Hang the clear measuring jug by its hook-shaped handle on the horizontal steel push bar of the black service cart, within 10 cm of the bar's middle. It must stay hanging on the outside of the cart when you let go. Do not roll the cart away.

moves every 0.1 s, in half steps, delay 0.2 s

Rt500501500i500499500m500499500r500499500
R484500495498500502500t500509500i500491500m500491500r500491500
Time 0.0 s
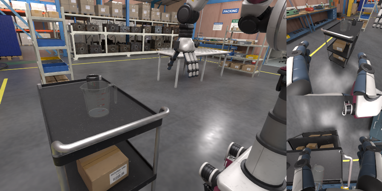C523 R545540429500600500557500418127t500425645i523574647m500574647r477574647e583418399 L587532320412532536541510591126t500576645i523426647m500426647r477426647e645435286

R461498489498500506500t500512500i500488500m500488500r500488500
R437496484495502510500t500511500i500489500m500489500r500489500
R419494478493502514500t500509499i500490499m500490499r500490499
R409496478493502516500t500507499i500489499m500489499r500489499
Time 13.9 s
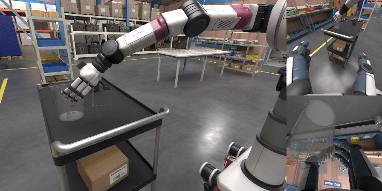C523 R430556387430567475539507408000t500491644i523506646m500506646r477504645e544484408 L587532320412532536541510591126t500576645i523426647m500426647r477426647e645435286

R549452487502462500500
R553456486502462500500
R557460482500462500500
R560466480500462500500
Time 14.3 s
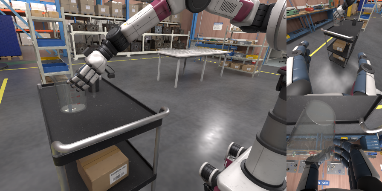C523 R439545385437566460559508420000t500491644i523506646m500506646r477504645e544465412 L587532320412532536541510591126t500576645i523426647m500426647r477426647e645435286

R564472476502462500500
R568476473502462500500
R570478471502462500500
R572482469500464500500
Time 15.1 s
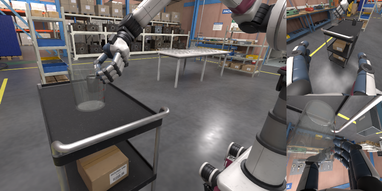C523 R467533373465566434592510462000t500491644i523506646m500506646r477504645e550445415 L587532320412532536541510591126t500576645i523426647m500426647r477426647e645435286

R575498463500462500500
R571500465502462500500
R569504465502462500500
R565506464502462500500
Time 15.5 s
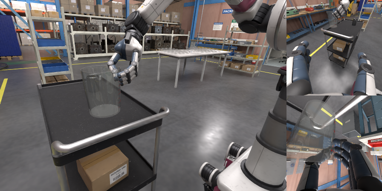C523 R484532365484566427599511488000t500491644i523506646m500506646r477504645e552440414 L587532320412532536541510591126t500576645i523426647m500426647r477426647e645435286

R560510468502464502500
R552510472500464502500
R544512477500466500500
R533512480502468500500
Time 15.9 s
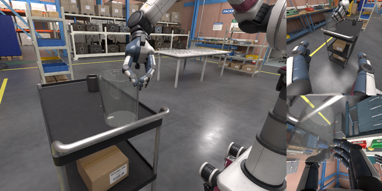C523 R498533357503567426598512515000t500491644i523506646m500506646r477504645e554440410 L587532320412532536541510591126t500576645i523426647m500426647r477426647e645435286

R525512484502472500500
R519510487500478502500
R517516487498484502500
R513516487500490500500
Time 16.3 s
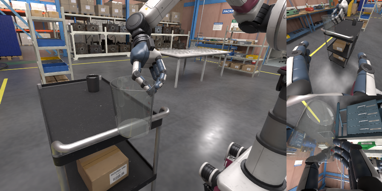C523 R506536353520568429592512538000t500491644i523506646m500506646r477504645e554444406 L587532320412532536541510591126t500576645i523426647m500426647r477426647e645435286

R507510492500496500500
hold
R502498500
hold
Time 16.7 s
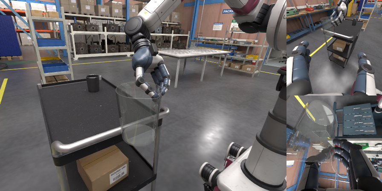C523 R509539350526568431588512545000t500491644i523506646m500506646r477504645e553448404 L587532320412532536541510591126t500576645i523426647m500426647r477426647e645435286

R500504500
R500522502500500504500
R502540504
R502554504498500504500
